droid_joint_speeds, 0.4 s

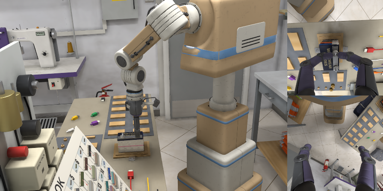R joints 149 -16 -128 50 62 107 -157, 283 30 527, 0 0 -100, 0 100 0, 126, tips 0 -74 146, 0 74 147. L joints 74 138 -116 131 -52 -14 41, -15 519 80, 0 0 -100, -82 57 0, 10, tips 0 14 130, 0 -13 131. Torso joints 610. Base. Camera -804 1058 623, 75 -55 -38, -61 -79 -6

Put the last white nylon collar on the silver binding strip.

[0.00, 0.00, 0.00, 0.00, 0.00, 0.00, 0.00, 0.00, 0.000, 0.000, 0.000, 0.000, 0.000, 0.000, 0.03, -0.03, -0.06, -0.04, 0.03, -0.03, -0.02, 1.00, 0.000, 0.000, 0.000, 0.000, 0.000, 0.000, 0.000, 0.000, 0.000, 0.000]
